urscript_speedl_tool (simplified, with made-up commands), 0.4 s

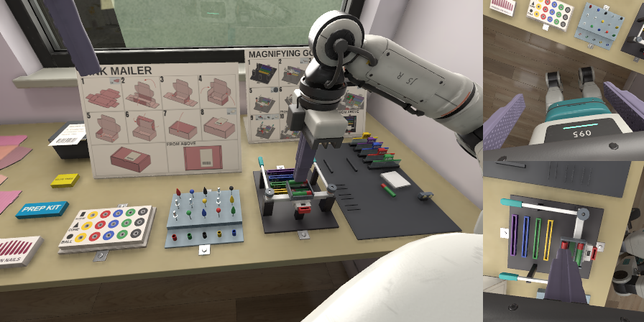R 127 318 331, 0 100 1, 9 1 -100, 0. L -151 29 96, 0 100 0, 84 0 55, 128. Base. Head -33 40. Camera 415, 0 64 77, 100 0 0

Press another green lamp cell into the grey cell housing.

right: speedl(in_tool([0.001, 0.001, 0.032, 0.00, 0.00, 0.00]), a=5)
right: rq_move(255)
left: speedl(in_tool([0.000, 0.000, 0.000, 0.00, 0.00, 0.00]), a=5)
left: rq_move(0)
set_base([0.000, 0.000, 0.000])
set_head([0.00, 0.00])
